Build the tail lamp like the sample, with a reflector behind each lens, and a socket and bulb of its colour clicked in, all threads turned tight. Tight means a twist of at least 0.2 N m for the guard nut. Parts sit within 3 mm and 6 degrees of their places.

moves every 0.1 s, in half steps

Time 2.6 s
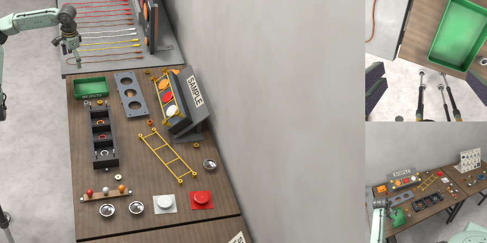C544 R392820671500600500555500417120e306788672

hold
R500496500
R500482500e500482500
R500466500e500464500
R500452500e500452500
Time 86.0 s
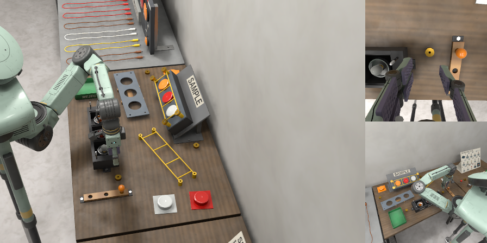C544 R457822525503600502523501403044e422772610

R535520398498500502500e607516427
R532540406498500504500
R525556431
R512560463498500502500
R504546490
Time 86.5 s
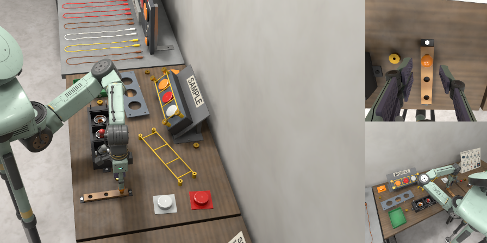C544 R463833507500600501523501403044e443776594

R502522500
R502506502498500500500
R500500502
hold
hold
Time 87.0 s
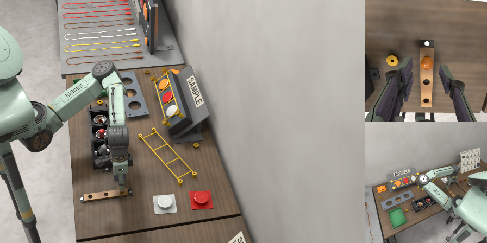C544 R464835507500600500523500403044e443778595

R502520500
R504538498
R502538498
R500522500
R500510502
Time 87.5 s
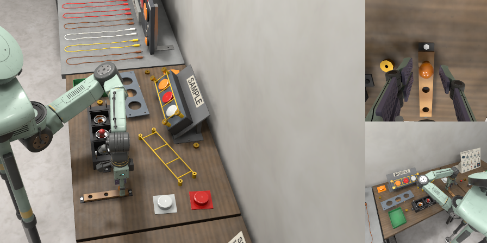C544 R464842507500600500523500403044e444781595

hold
R500500500
hold
R500498500500500500470
hold
R500500500
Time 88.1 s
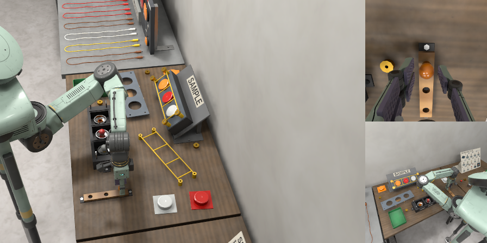C544 R464842507500600500523500403036e444781595

hold
hold
hold
hold
hold
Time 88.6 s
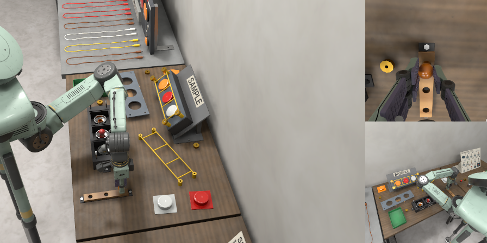C544 R464842507500600500523500403023e444782595

R500496500
R500472500e494482498
R500442502e488470499
R496416510e480464503
R493404522e472466511
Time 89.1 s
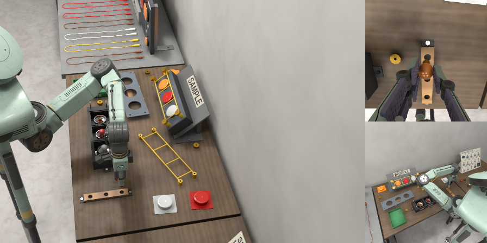C544 R464829508500600500523500403022e442777595

R484414547e457476532
R475432571e442490551
R468456592
R464476600
R463490604
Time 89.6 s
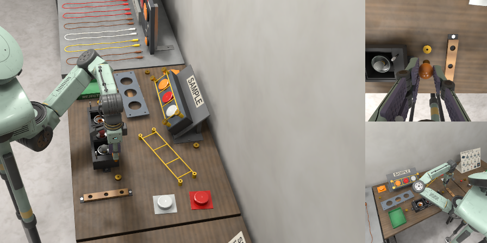C544 R456815529501600500523499403022e426776609

R463496606e399522569
R465500608e379506562
R465498604e368494550
R463498604e374506540
R465498606e369506530
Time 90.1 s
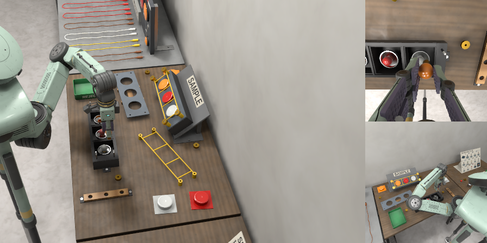C544 R446814556500600500523500403022e395779623

R465500604500500500500e368500514
R463498604e368498504
R463498602e380498493
R465500606e383492483
R467506602e395494479
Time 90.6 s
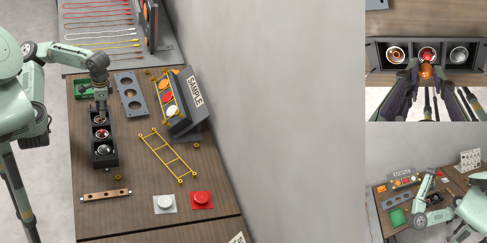C544 R437814584500600499523499403022e363780624

R465516602e403494472
R470538587e425512481
R477554573e441516485
R488560541e461504486
R495554516e478500491
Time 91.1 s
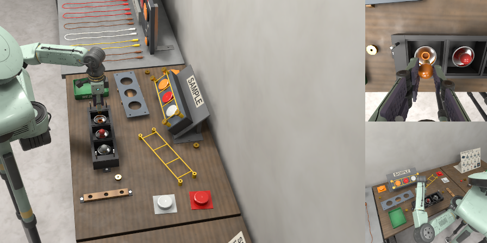C544 R431826602500600500523500403022e344781619

R498534502
hold
hold
hold
R500522500
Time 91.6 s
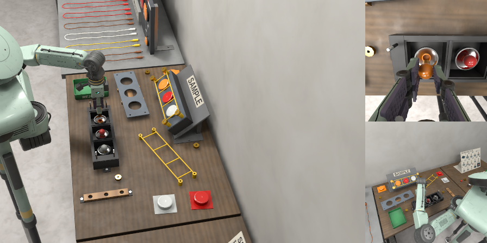C544 R430829602500600500523500403022e343782618

R500542500
R500544500
R500532500
R500526500
R500526500
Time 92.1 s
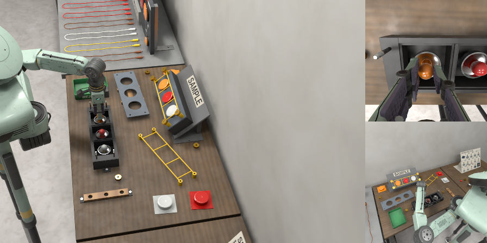C544 R430838602500600500523500403023e342786620

R500528500e498506500
R500522500
R500528500
R500534500
R500532502
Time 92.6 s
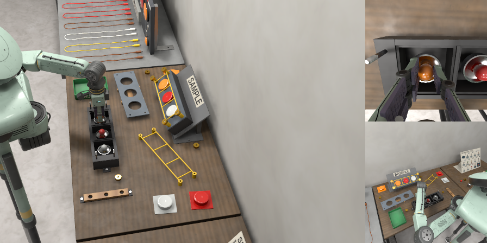C544 R431841601501600500523500403023e342787620

R498528502
hold
hold
R498516502
R498506502
R498502502
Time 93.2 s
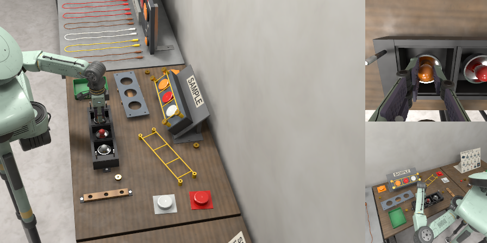C544 R431841601501600500523500403022e342788620

R498498502
R498496502
hold
hold
R498496502500500500513
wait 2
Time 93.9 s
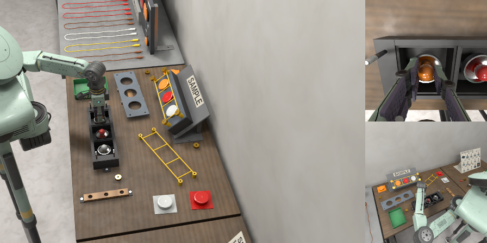C544 R430841602501600500523500403027e342788620

hold
hold
hold
R500484500
R502458500
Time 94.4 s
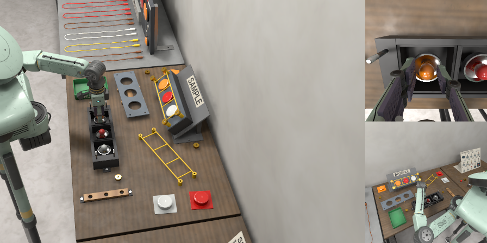C544 R430840602500600500523500403035e342787620

R517440485e524458497
R542442462
R565460441500502502540
R577482432500502502540
R581494428500502500540e615482519
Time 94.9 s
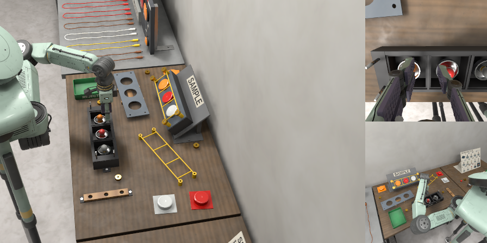C544 R442828591499600500522501402041e358777622

R581502426500502498536e621502517
R583506426498504498500e621502509
R583508426e618492495
R583506426500504498500e624510492
R581506428e622516486
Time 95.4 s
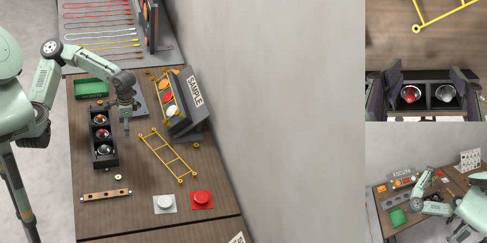C544 R464829572500600500519500402077e390776623

R581506428500502500500e613504475
R583506428500502498500e606492463
R583504428500504498500e600494457
R583504426e598494450
R581506428e592496446
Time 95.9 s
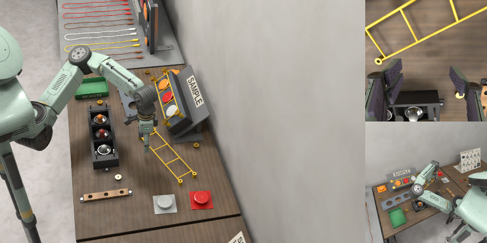C544 R486830553499600500517500401077e419776613

R583506428500502498500e589500440
R583506428500504498500e585504436
R581506428500504498500e579506432
R583504428e577508426
R583504428500502498500e571512423
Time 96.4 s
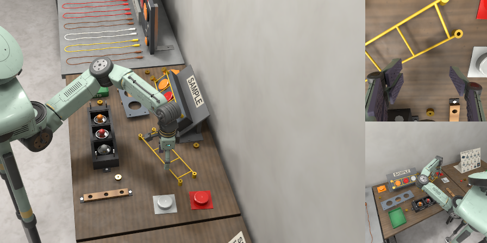C544 R507831534499600500515501401077e442777596

R585506428500504498500e566514417
R585506428e562516411
R583506430500502496500e556518407
R583508430500502496500e552520400
R581514432e545524396
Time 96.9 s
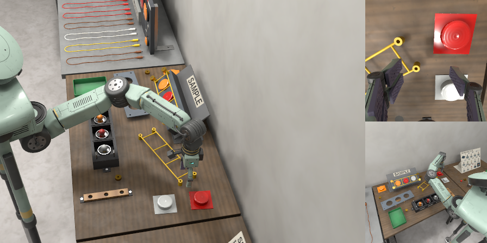C544 R529833515499600500512500401077e459781570

R575522437500502498500e539526392
R560534451
R535544474
R516540493
R506522502
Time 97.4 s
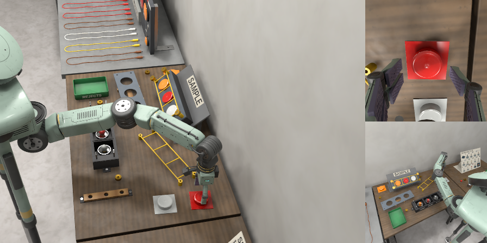C544 R541842504499600500511501401077e466789552

hold
hold
hold
R498518498
R496534496
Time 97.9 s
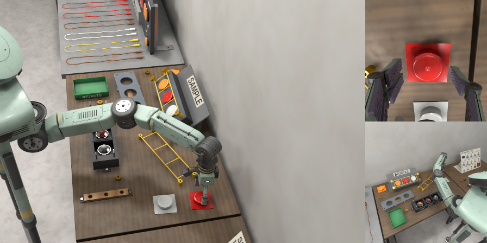C544 R541843504500600500511500401077e466789553

R498534496
R500520498
R500508498
hold
hold
R500500500500500500473
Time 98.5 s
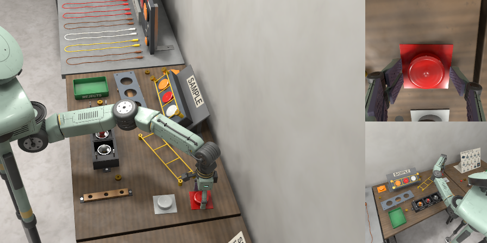C544 R541848503500600500511500401077e466792554

hold
hold
hold
hold
hold
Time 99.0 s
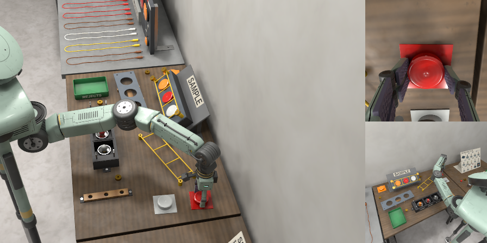C544 R541848503500600500511500401057e466792554

hold
hold
R498496502
R492472506
R483446515e487466523
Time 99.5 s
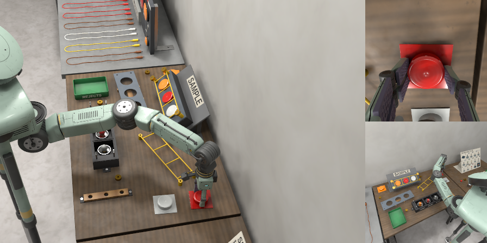C544 R540846504500600500511500401056e466791555

R457438532e477454557
R430446549e464456592
R413458564498498502500e453460610
R407470568498496502500e445464609
R407476568500496502500
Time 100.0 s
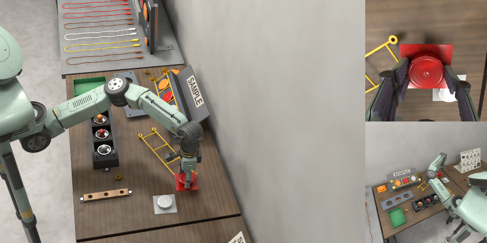C544 R523834516501600500513500401056e455780577

R407478566500496502500
R409480566500496504500
R407478568500496504500e436504585
R405476568e432510583
R407478566500496502500e425504575
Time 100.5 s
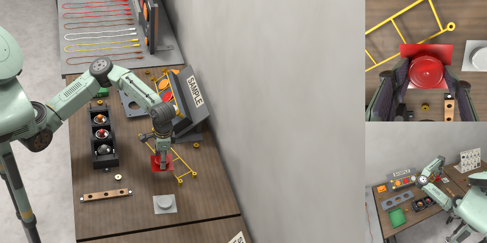C544 R499828534501600500516500401056e438778600

R407480568e417498570
R409480566500496504500e413496562
R407478568e407496558
R409478566500496502500e404500552
R409478566e400506549
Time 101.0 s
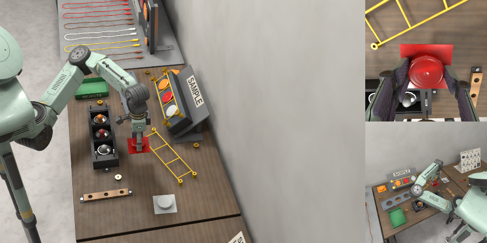C544 R475822551501600500519500402056e414777616

R409478568498496502500e388498541
R409478568e383500533
R409478566500496502500e385510527
R409484566e389524523
R407492568500498502500e376522514
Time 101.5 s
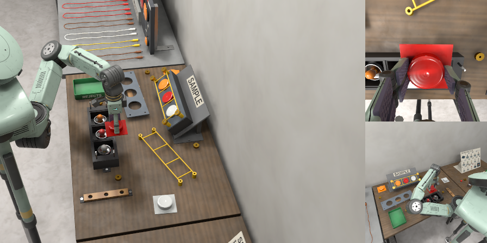C544 R451817568501600500522500403056e384779625

R417516560e374510500
R430540551e383510491
R455554534e422520496
R481552515
R496534502
